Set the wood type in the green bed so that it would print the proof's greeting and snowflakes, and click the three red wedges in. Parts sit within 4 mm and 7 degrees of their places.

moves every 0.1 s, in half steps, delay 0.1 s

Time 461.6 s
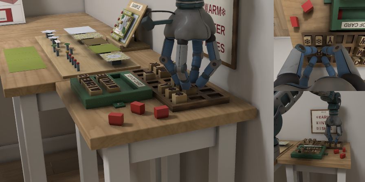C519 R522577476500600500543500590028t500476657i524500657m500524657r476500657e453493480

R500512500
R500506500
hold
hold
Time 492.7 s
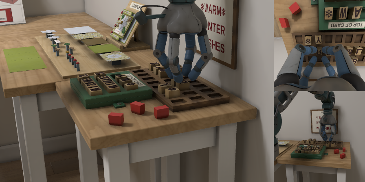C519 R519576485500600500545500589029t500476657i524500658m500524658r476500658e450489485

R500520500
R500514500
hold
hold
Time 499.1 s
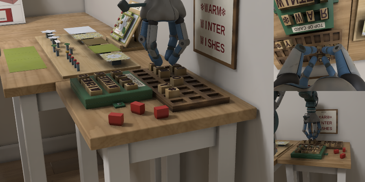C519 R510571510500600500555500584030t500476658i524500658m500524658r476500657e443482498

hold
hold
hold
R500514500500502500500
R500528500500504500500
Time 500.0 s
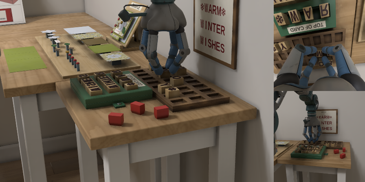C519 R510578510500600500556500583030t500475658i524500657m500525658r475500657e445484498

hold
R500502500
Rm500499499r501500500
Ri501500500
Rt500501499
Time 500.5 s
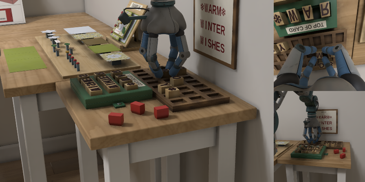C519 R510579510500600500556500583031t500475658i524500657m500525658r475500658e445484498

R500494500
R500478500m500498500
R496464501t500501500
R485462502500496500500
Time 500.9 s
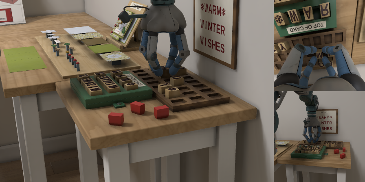C519 R510576510500600500556500583031t500475657i525500657m500525658r475500658e443482498

R468472504500492500500
R447482505500488500500m500498499
R430492508499488502500
R419496509499488502500
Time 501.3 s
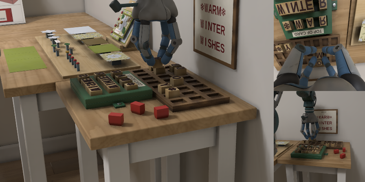C519 R501571511501600500551499586030t500475658i525500657m500525658r475500658e434475497

R416500511500488500500m500498499r501500499
R421500508500490500500
R434502507499492502500t500502500
R448506507r501500500
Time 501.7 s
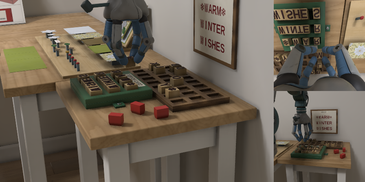C519 R484571513501600500544499590030t500475658i525500657m500525658r476500657e422469495

R465512505499498502500
R482516504
R494516500m500497499
R498510499t500501499
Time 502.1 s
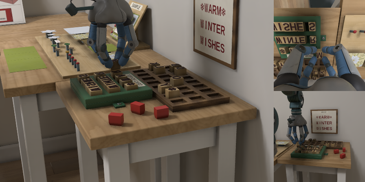C519 R477573513500600500542500591030t500476658i525500657m500525658r476500658e420469495

Rr502500500
hold
hold
hold
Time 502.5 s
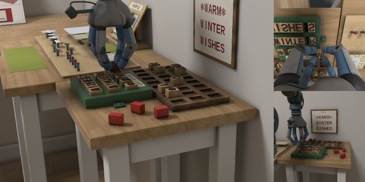C519 R477574513500600500542500591030t500476657i525500657m500525658r476500658e420469495

R502500492500506500500r501500499
R504500485500512500500
R509500475500510500500
R512500470
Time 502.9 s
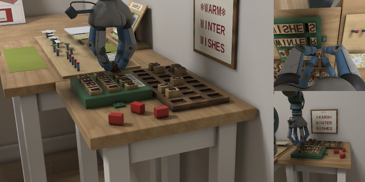C519 R478574511500600500547500588030t500476657i525500657m500525658r476500658e420469494

R513500468
R511500468
R511500468
R511500468m500496499
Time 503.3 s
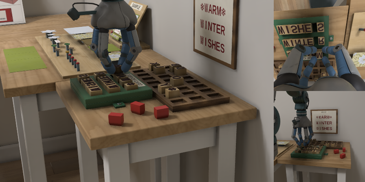C519 R480574504500600500548500588030t500476657i525500657m500525658r476500657e422469491

R508500477
R505500489
R503498497
R499496502
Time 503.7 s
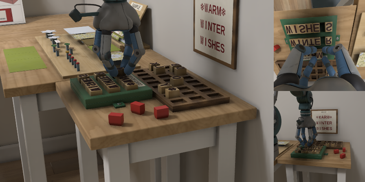C519 R482574500500600500548500588030t500476657i525500657m500524658r476500657e422470490

R494496513
R489500524
R492504521
R497508512
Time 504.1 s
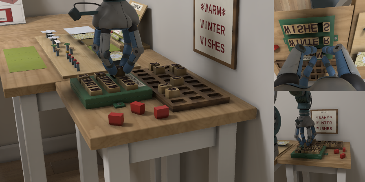C519 R481574503500600500548500588030t500476658i525500657m500524658r476500657e421469491

R499512504
R499514502m500497498
R498512499t500502499
R500508500
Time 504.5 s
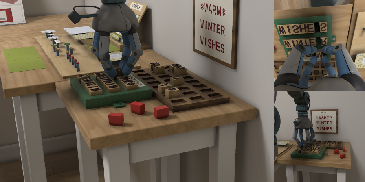C519 R480577504500600500548500588030t500476657i525500657m500524657r476500657e423470492

hold
R500500500
Rm500497499
hold
hold
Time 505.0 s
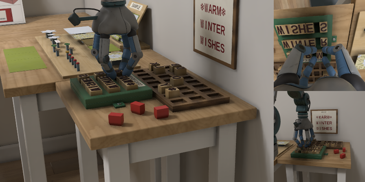C519 R480577504500600500548500588030t500476657i525500657m500524657r476500657e423470492

Rt500498500i503500500m500500499r497500500
Rt500497500m500501499r496500499
Rt500497500
Rt500497500m500502500r498500500
Rm500502501
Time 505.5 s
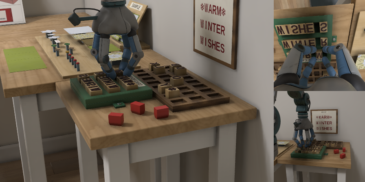C519 R480577504500600500548500588033t500474657i527500657m500525656r473500657e423470492

Rm500502501r500500501
hold
Rt500498501
R498494499
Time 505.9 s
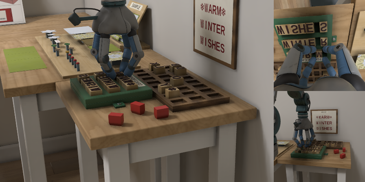C519 R480577504500600500548500588035t500473657i528500658m500527657r472500658e423470492

R498480499
R503472495t500498501
R511474489t500499500
R525482476t500503499i495500498m500496499r506500498
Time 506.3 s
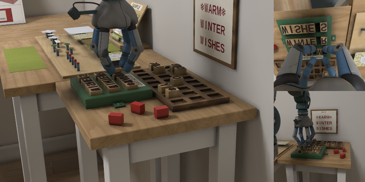C519 R481572503500600500548500588037t500471658i528500658m500527657r472500658e421469491

R542488459500498500500t500515494i479500490m500480491r522500490
R554494446t500506498i492500497m500493497r508500497
R563498436500498500500t500516493i477500488m500477488r523500488
R567500433t500499501i502500502m500501502r498500502
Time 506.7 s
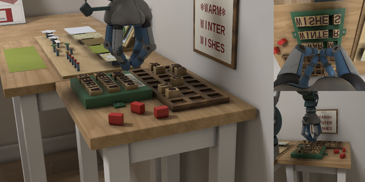C519 R492571492500600500547500588014t500481654i514500652m500514652r487500652e429472487

R568500431t500508496i489500494m500488494r512500494
R563500434501498498500t500490505i514500507m500513506r486500507
R557500441
R548502453
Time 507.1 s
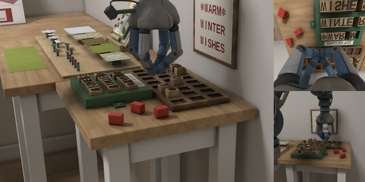C519 R506570478500600500546500589020t500479656i518500655m500518655r483500655e439479480

R536502466m500506503
R522502479
R511504489
R505504495
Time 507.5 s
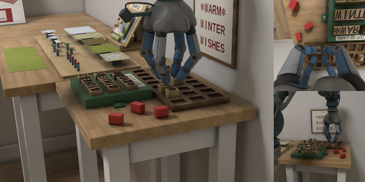C519 R512571473500600500546500589030t500476657i524500657m500524657r476500657e443483478

hold
R501500498
hold
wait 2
R500514500
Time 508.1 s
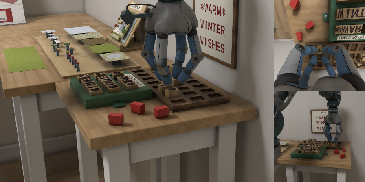C519 R512572472500600500546500589030t500476657i524500657m500524658r476500657e444483478

R502528501500498500500
R502530501
R500526500
R498520499
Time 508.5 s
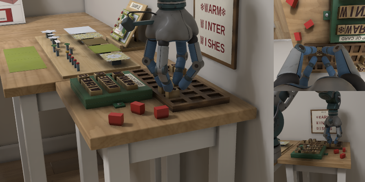C519 R512577472500600500545500589030t500476657i524500657m500524658r476500657e445485478

R500512500
R500506500
hold
Rt500501500
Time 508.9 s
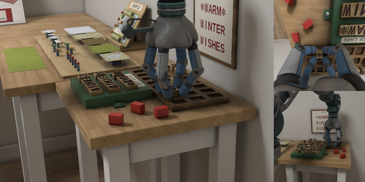C519 R512579472500600500545500589031t500475657i525500657m500525658r476500658e446485478

R500500500
Ri499500500
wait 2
Rm500499499
R500496500t500501500
R500482500
R498468501
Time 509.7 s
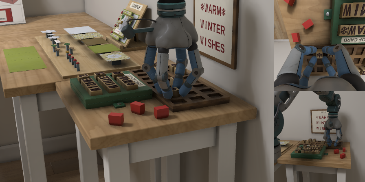C519 R512578472500600500545500589030t500475658i525500658m500525657r476500658e445485478

R494462509
R485468519i498500500
R470480534m500498500
R457490546499498502500
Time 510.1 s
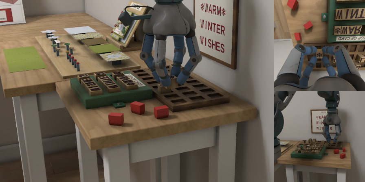C519 R510571475501600500545500589030t500475658i525500658m500525657r476500658e441480480

R449494559
R445498566e457472522
R443500568500498500500t500502499
R442500563i499500499
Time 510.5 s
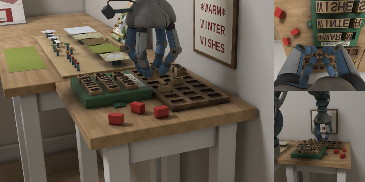C519 R498571488501600500544500590030t500475658i524500658m500524658r476500658e432474485

R441500567
R443500566501498502500m500498499r501500499
R449500559
R456500550
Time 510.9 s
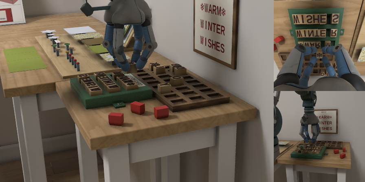C519 R486571502501600500543500590030t500476657i524500658m500525658r476500657e423470490

R464504540500498500500i498500499
R473510530
R485514517
R494516507
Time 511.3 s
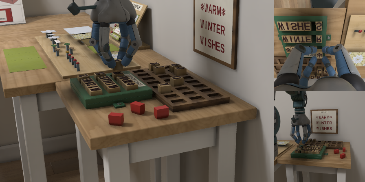C519 R479572510501600500542500591029t500476657i524500657m500524658r476500657e420469493

R498512501t500501499r501500500
R500506500
R500502500
Rt500501500r501500500
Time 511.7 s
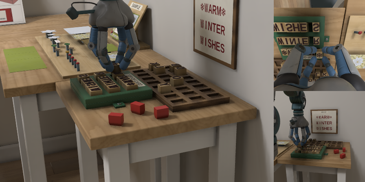C519 R478574511500600500542500591030t500476657i524500657m500524658r476500657e421469493

hold
hold
hold
R502500492500502500500
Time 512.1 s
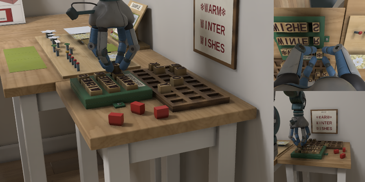C519 R478574510500600500542500591030t500476657i524500657m500524658r475500658e420469493

R506500485500504500500m500498499
R508500477500504500500
R509500473
R508500477
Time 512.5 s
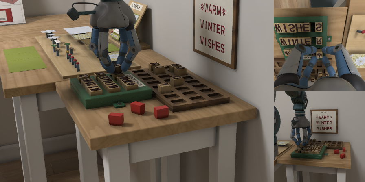C519 R479574507500600500544500590030t500476657i524500657m500524657r475500658e421469491

R506500487i499500500
R501498496
R499496502
R494496513
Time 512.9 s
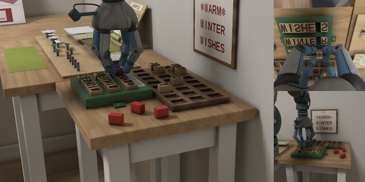C519 R480574504500600500544500590030t500476657i524500658m500524657r476500658e421469491

R492500523
R493504519
R497508510
R499510504
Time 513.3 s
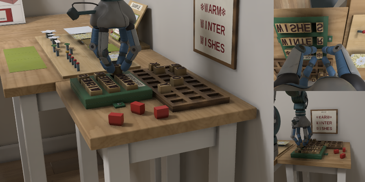C519 R479574508500600500544500590030t500476657i524500658m500524657r476500658e421469492

R499510502
R500508500
R500506500
R500504500i498500499r502500500
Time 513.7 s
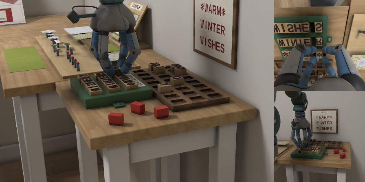C519 R479576508500600500544500590030t500476657i524500658m500524657r476500658e422470493

Rt500502500
hold
hold
Rt500498499i502500499m500501499r498500499
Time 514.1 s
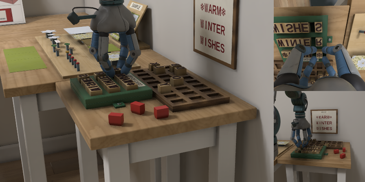C519 R479577508500600500544500590030t500476658i524500657m500524657r476500658e422470493

Ri503500499m500502500r497500499
Rt500497499m500502500r497500499
Rt500498500i502500500m500502500
Ri501500501
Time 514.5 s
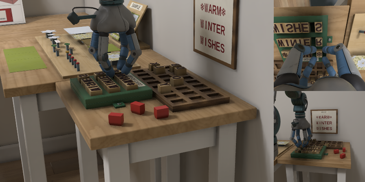C519 R479577508500600500544500590035t500473657i527500657m500526657r473500657e422470493

Rm500501500
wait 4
R500486500
R501474496500504500500
R505472481500518500500
